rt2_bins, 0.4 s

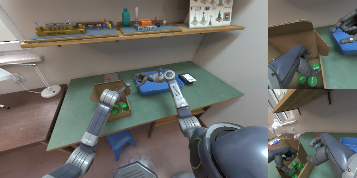R 588 -170 200, -8 85 -52, 96 20 18, 23, tips 15 20 124, 15 73 125, 6 43 74, -10 40 66, -21 39 59. L 536 -64 127, 11 -42 -90, -97 -26 0, 37, tips 15 -11 124, 15 -82 125, 6 -44 74, -10 -40 66, -21 -39 60. Base. Head -16 44. Camera 113 -25 621, 69 -20 -70, -28 -96 0

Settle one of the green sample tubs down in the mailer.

0 128 128 128 128 128 128 194 128 128 128 128 128 128 128 128 128 128 128 128 128 128 128 130 124 125 130 129 129 158 128 128 128 128 128 128 128 128 128 128 128 128 128 128 128 128 128 128 128 128
